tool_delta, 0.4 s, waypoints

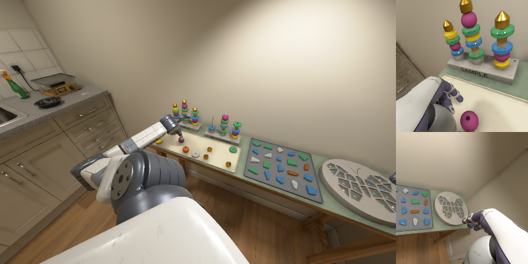R 365 185 138, 0 100 0, 89 0 46, 96, tips 15 -12 123, 21 106 124, 4 106 125, -13 107 122, -28 104 102. L -110 545 623, 29 95 14, 44 0 -90, 37, tips 15 -11 125, 15 -82 126, 7 -43 74, -10 -40 66, -21 -39 59. Base. Head 63 40. Camera 609, 0 64 77, 100 0 0

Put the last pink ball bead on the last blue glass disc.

R500500499 L493500519501500499496t500497500i500503500m500500500l500500500 B500500500 E496499
